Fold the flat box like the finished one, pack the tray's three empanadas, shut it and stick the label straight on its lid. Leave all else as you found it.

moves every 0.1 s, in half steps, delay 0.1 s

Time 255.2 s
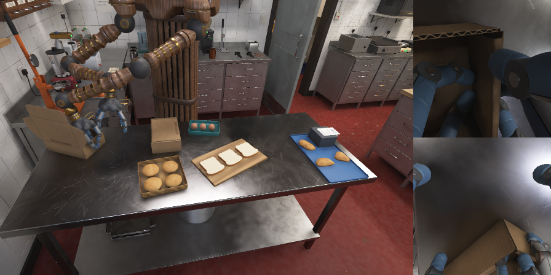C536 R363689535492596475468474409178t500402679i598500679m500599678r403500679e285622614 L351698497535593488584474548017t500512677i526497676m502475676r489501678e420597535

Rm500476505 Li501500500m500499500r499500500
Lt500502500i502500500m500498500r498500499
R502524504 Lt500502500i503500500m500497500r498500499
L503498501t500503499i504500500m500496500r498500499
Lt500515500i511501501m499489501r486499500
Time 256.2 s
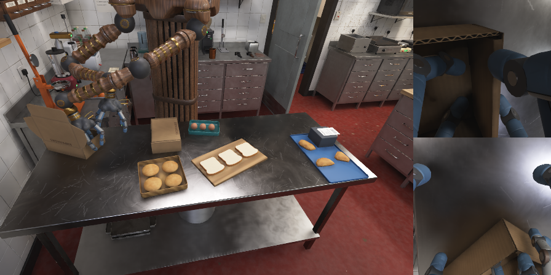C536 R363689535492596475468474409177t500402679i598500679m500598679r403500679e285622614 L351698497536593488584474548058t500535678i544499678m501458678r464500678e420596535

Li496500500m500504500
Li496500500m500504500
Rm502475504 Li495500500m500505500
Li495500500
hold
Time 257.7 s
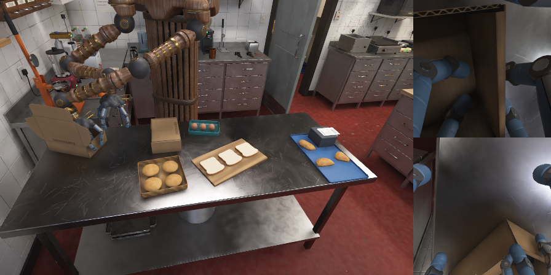C536 R365685543494598483468482407155t500402679i598500679m501577682r403500679e284621613 L350697496536593488584473547052t500535679i536500679m500464679r464501679e419596535

R483488553508500499500m499519497 L502460504
R458488550507498497500t500503500i497500499m499513497r502500500e466472558 L506444504501500502500t500504500i503500500m500497500r496500500
R438486544507494497500m500506498e457456568 L509436505502500506500i503500500m500497500r497500500
R422482527510490498500t500508500i497500500m500498499r506500501 L516440502505500511500t500505500i505500500m500495500r495500500e552466454
R408478502512484497500i495500500r506500500 L529448501508500518500t500507500i507500500m500493500r493500500e571472442
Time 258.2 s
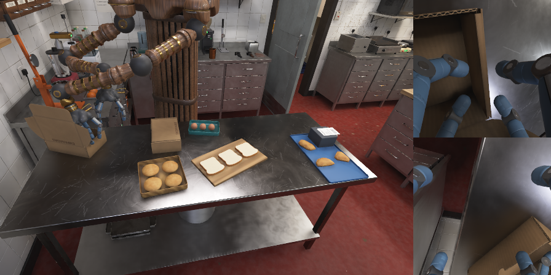C536 R354681556496599489471488405170t500405679i595500679m500594679r404500679e277616626 L350684497532594488586476545058t500539679i539500679m500461679r461500679e424590529

R399474487512478497500t500510500i490500500m500492500r510500500 L537456500509500522500t500505500i505500500m500495500r495500500
R396474481512478497500t500508500i488500500m500489500r512500500 L537460500510500524500t500508500i509500500m500491500r491500500
R398474480512478497500t500507500i488500500m500489500r512500500 L539460499510498524500t500503500i504500500m500496500r496500500
R396474481510476498500t500505500i488500500m500489500r512500500 L540460498510498524500t500508500i508500500m500492500r492500500
R405476477510476498500t500505500i488500500m500488500r512500500 L551466491509492522500t500503500i504500500m500496500r496500500e598502469
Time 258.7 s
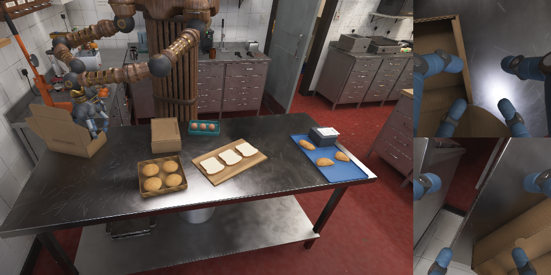C536 R326674552501600500491500400145t500417679i581500679m500581679r420500679e268598638 L359672496512599495589492544076t500548679i548500679m500452679r452500679e451584513

R418480472508478499500t500506500i488500500m500488500r512500500 L570474476508478518500t500508500i508500500m500491500r492500500e602504474
R441484469504482500500t500507500i488500500m500488500r512500500 L584484462505470511500t500503500i504500500m500496500r496500500e597510483
R464490472501486502500t500508500i488500500m500488500r512500500 L589494458502466506500t500508500i508500500m500492500r492500500e585510490
R480494474501488502500t500508500i488500500m500488500r512500500 L587500459501462502500t500503500i504500500m500497500r496500500e571506494
R483496475501488502500t500511500i495500500m500489500r505500500 L584500458502462499500t500508500i508500500m500492500r492500500e566506498
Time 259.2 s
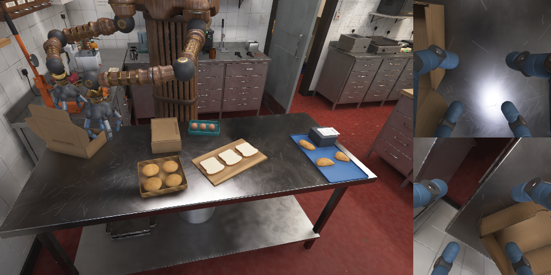C536 R308670544502600505509505401117t500428679i563500679m500564679r437500679e265589637 L378667488499600500576501565095t500558679i557500679m500443679r443500679e479585506

R483496475498488501500t500512500i495500500m500494500r505500500 L582502458502464499500t500503500i504500500m500496500r497500500e561508500
R483494475498490501500t500512500i495500500m500494500r505500500 L581502457500464500500t500508500i508500500m500492500r492500500e562504502
R485494474498490501500t500512500i490500500m500494500r510500500 L584500458499464498500t500503500i504500500m500496500r496500500
R484494472498490501500t500511500i495500500r505500500 L584500458499464498500t500508500i508500500m500492500r492500500
R485494474500488500500t500511500i495500500m500494500r505500500 L584502458500462500500t500503500i504500500m500496500r496500500
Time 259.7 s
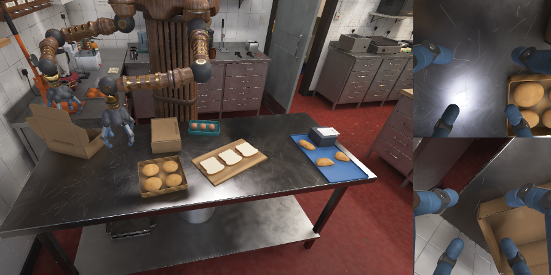C536 R303669537502600505520505402087t500446679i553500679m500553679r448500679e265586631 L401668476500600500549501587111t500565679i565500679m500435679r435500679e499586507

R485494474500488500500t500505500i495500500m500494500r505500500 L584502458502464499500t500508500i508500500m500492500r492500500e551504508
R485494474498490501500t500505500m500494500e503490471 L584500458502464499500t500503500i504500500m500496500r496500500e550496509
R485494474498490501500t500505500i495500500m500494500r505500500 L582500458500464500500t500508500i508500500m500492500r492500500
R485494474500488500500t500505500i495500500m500494500r505500500 L582500458500464500500t500503500i504500500m500496500r496500500
R483494475500488500500t500505500i495500500m500494500r505500500 L582502458499464498500t500508500i508500500m500492500r492500500
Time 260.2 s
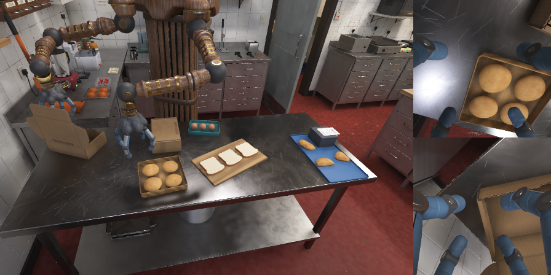C536 R297668529502600505531505405068t500457679i546500679m500544679r454500679e266584625 L424668463499600500515500599129t500574679i574500679m500426679r426500679e516588510

R482494473498490501500t500505500i491500500m500494500r509500500 L584500458499464498500t500503500i504500500m500496500r496500500e538500512
R484494472498490501500t500505500i495500500m500494500r505500500 L584500458500464500500t500508500i508500500m500492500r492500500e538498512
R485494474500488500500t500505500i495500500m500494500r505500500 L583500456498464501500t500504500i504500500m500496500r496500500e533498510
R485494474500488500500t500505500i495500500m500494500r505500500 L582500458500464500500t500508500i508500500m500492500r492500500
R488494481498492501500t500505500i495500500r505500500 L565500468499472498500t500511500i511500500m500488500r488500500
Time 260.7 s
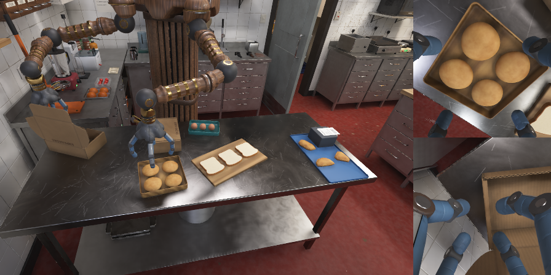C536 R292667521502600506542505409052t500464679i538500679m500535679r462500679e267583619 L447669451499600500479500598145t500583679i582500679m500418679r418500679e529588514

R495496493i495500500r505500500 L529500487t500517500i516500500m500484500r484500500
Rt500503499i496500498m500495498r504500498 L504498500498498501500t500516500i518500499m500482499r482500499
Rt500501500i498500500m500499500r502500500 Lt500516499i517500499m500483499r483500499
Lt500510500
Lt500503501i506500500
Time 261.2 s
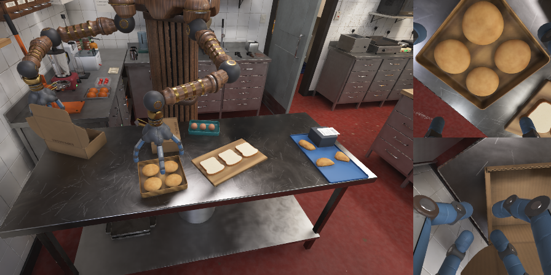C536 R291667519501600505544504410042t500469679i532500678m500531679r468500678e268582617 L452669448499600500470500595194t500606679i607500679m500393679r393500679e533589516

Rt500499500 Lt500502500
L500500500t500501500
hold
L501500502
hold
hold
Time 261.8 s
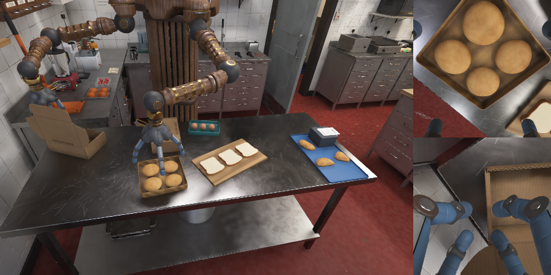C536 R291667519501600505544504410044t500468679i532500679m500531679r468500679e268582617 L452669447499600500470500595195t500610679i610500679m500390679r390500678e533589515

hold
Lt500504497i504500498m500496498r495500498
Lt500513492i514500493m500486493r486500493
Lt500522485i523500487m500477487r477500487
Lt500522483i524500485m500476485r477500485
Lt500515488r484500489
Lt500506494
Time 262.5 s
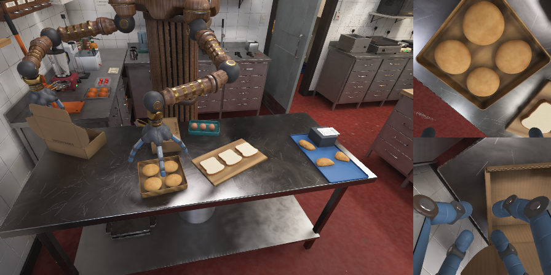C536 R291667519501600505544504410044t500468679i532500679m500531679r468500679e268582617 L452669447499600500470500596195t500631665i630500668m500370668r370500668e533589515

hold
hold
L504544500
L508588499501500497500e475540502
L508602499e470544502
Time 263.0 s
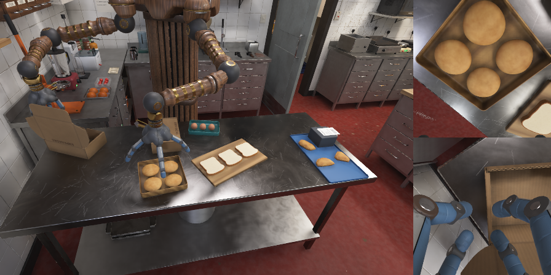C536 R291667519501600505544504410044t500468679i532500679m500531679r468500679e268582617 L453673447499600500470500596195t500637659i638500662m500362662r363500662e532591516

L507590497e476542506
L504576500e478538505
L502560504
L502546504
L502538504
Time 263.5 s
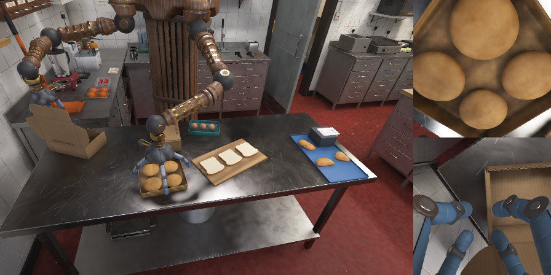C536 R291667519501600505544504410044t500468679i532500679m500531679r468500679e268582617 L454697446501600501470499596195t500637659i638500662m500362662r363500662e527602517

L503522501
L503506501
hold
Lt500496504i497500502m500503502r503500502
Lt500490509i490500505m500509505r510500505
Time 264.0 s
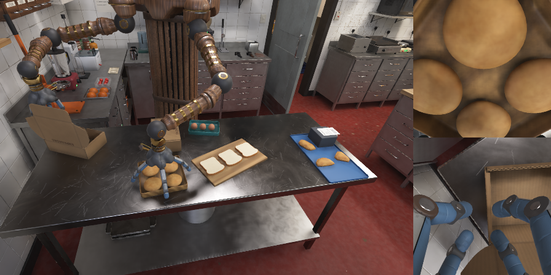C536 R291667519501600505544504410044t500468679i532500679m500531679r468500679e268582617 L454702447501600500470500596195t500637659i638500662m500362662r363500662e526605518

Lt500487511i487500507m500513507r513500508
Lt500488509i489500506m500512507r512500507
Lt500489508i490500506m500510506r510500507
Lt500503498i488500508m500511508r512500508
Li492500506m500512508r512500508
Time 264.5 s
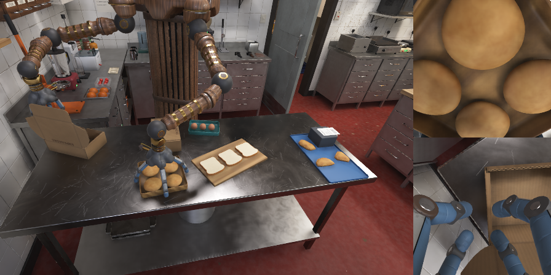C536 R291667519501600505544504410044t500468679i532500679m500531679r468500679e268582617 L454702447501600500470500596195t500622671i624500670m500376670r377500671e526605518

Lt500500499i499500500m500500499r502500501
Lt500493504i494499502m500504501r507500502
Lt500489506i489499504m500509503r512499504
Lt500491504i487499505m500512504r514499505
Li487500505
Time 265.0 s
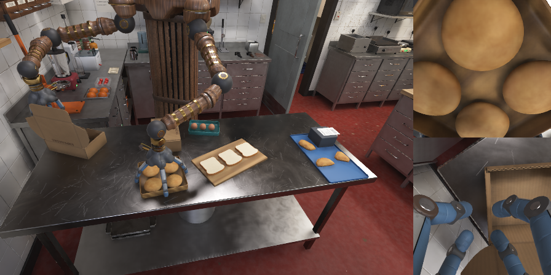C536 R291667519501600505544504410044t500468679i532500679m500531679r468500679e268582617 L454702447501600500470500596195t500621672i622500671m500380673r380501673e526605518

hold
Lr512500505
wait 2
L476500504
L450500504e452500485
L439500504e445498482
L437500505e446500486
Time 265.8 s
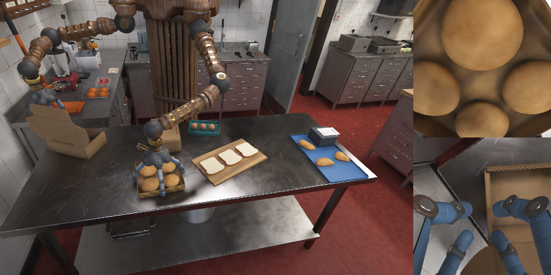C536 R291667519501600505544504410044t500468679i532500679m500531679r468500679e268582617 L449702447501600501470500595195t500620672i621500671m500382672r381500673e521605517

L439500504e444502487
L439500504
L441500505
L441500505
L441500505
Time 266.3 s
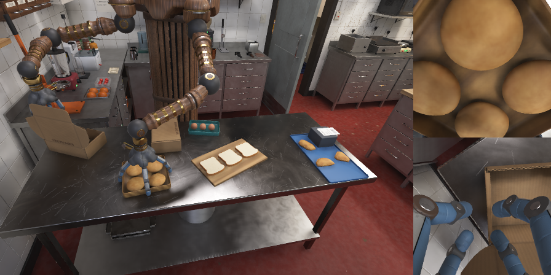C536 R291667519501600505544504410044t500468679i532500679m500531679r468500679e268582617 L432702447501600501470500595195t500620672i621500671m500382672r381500673e508605513

L440500506e438496492
L441500504t500495502r513500505
L441500504
L441500505
L441500505
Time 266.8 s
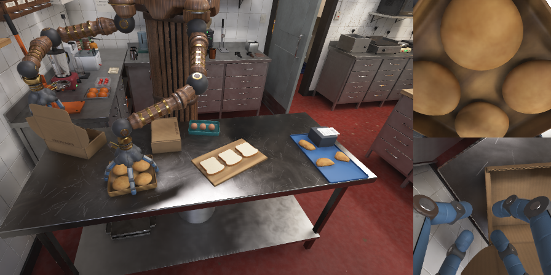C536 R291667519501600505544504410044t500468679i532500679m500531679r468500679e268582617 L415702448501600501470500595195t500620672i621500671m500382672r381501673e493604512

L441500505
L446500506e432494503
L467500505e453494503
L491500504
hold
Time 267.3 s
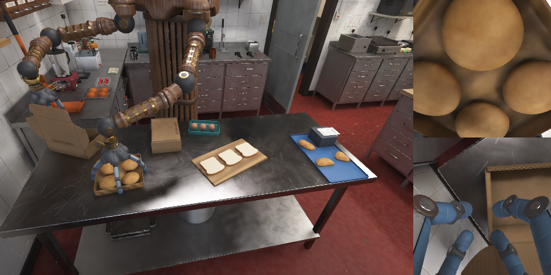C536 R291667519501600505544504410044t500468679i532500679m500531679r468500679e268582617 L400702449501600500470500595195t500620672i621500671m500382672r381501673e479603512

hold
Lt500498501i494500503m500505503r506500503
Lt500499500i500500501m499500500r500500501
Lt500501499i501500499m500499499r499500499
Lt500502499i501500499m500499499r499500499
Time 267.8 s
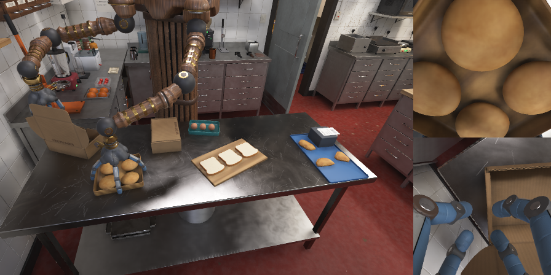C536 R291667519501600505544504410044t500468679i532500679m500531679r468500679e268582617 L400702449501600500470500595195t500621671i622500671m500381672r379501672e479603512

Lt500503498i501500498m500498498r499500498
Lt500503498i502500498m500498498r498500498
Lt500509493i511500494m500489494r489500493
Lt500513489i514500493m500484492r484500491
Lt500511491
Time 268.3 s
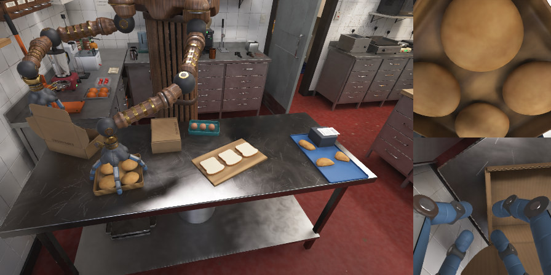C536 R291667519501600505544504410044t500468679i532500679m500531679r468500679e268582617 L400702449501600500470500596195t500628666i629500666m500374668r373501667e479604512

L503498501m500492496
Lm500497498
Li501500499r498499499
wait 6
L503496503
hold
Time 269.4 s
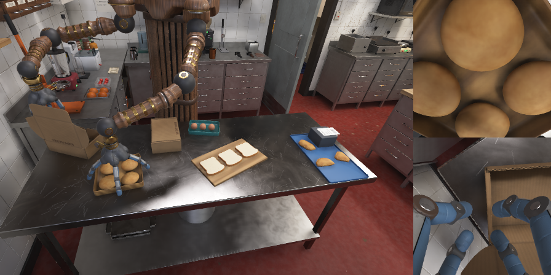C536 R291667519501600505544504410044t500468679i532500679m500531679r468500679e268582617 L400702449501600500470500596195t500636659i637500662m500363662r362500661e479604512

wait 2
L503496501
L503494501
L503492503
L503486503
L503456501
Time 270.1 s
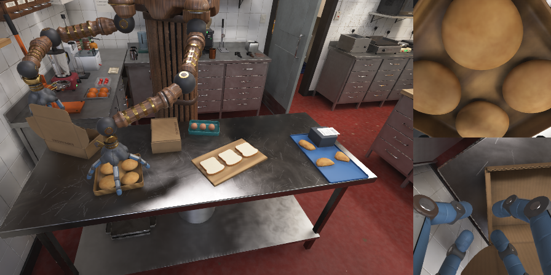C536 R291667519501600505544504410044t500468679i532500679m500531679r468500679e268582617 L400701449501600500470500596195t500636659i637500662m500363662r362500661e480603512

L503422503t500499501i500499500r501500501e512464486
L507402510500496500500i500499500e524458485
L510400524500492500500t500498503i497500502m500503502r503500502e530458485
L519410544501486497500t500498501i496500502m500504502r503500502e538464488
L528420560502480495500t500493504i488501507m500512507r511500507e543472493
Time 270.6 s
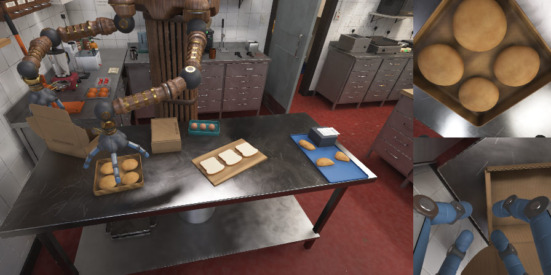C536 R291667519501600505544504410044t500468679i532500679m500531679r468500679e268582617 L401681451501600499467501595195t500635660i637499662m500363662r363500662e488594508

L534430570501476493500t500496504i496500502m500504502r504500502e544478496
L537436576501474493500t500498503i496500502m500504502r503500501e540482498
L536440578503474492500t500500501i498500501m500503501r501500499e537484500
L536440578503474492500t500496504i494500504m500503502r504500502e530486500
L536440578503474492500t500495504m500505504r503500501e529484501
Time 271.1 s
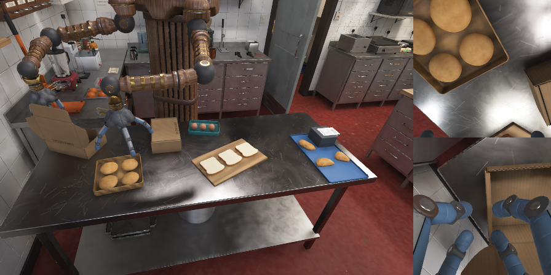C536 R291667519501600505544504410044t500468679i532500679m500531679r468500679e268582617 L410662470506600499447504585195t500631665i628500667m500372667r370500666e504588507

R503498501500500500500 L536440580503474492500t500495504i494500504m500505504r505500504e524484501
L536438578503474492500t500494503i495500503m500506504r506500504e527460497
L534438579503474492500t500495503i495500503m500506504r508500505e525432493
L536438578503472492500t500496503i496500503m500506504r506500504e524414494
L536438580503472492500t500496504i496500503m500505504r507500505e521420498
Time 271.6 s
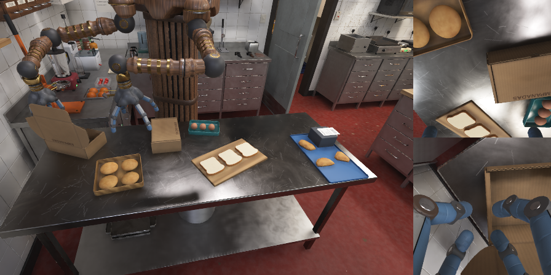C536 R291667519502600505544504410044t500468679i532500679m500531679r468500679e268582617 L419645491512599501428508569195t500622670i621500672m500379672r377500671e514577507

Re503504492 L536438580503474492500t500492506i496500503m500505504r504500503e517414499
L536440578503474492500t500494503i495500503m500506503r506500504e517426504
Re502498490 L536438578503472492500t500496502i495500503m500507503r505500503e516448506
L533442573503474492500t500497501i495500503r505500503
L521464545502486495500i496500502r505500502
